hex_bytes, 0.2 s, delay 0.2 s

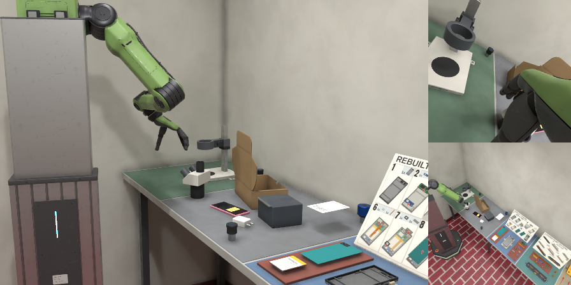R -177 381 1858, 2 100 -6, 100 -2 9, 96, tips 15 -12 123, 21 104 125, 4 106 126, -12 106 122. Base. Camera 561, 0 19 98, 100 0 0

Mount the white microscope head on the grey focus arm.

800800800800800800000800800800800800800800800800800800800A0C7E86BD
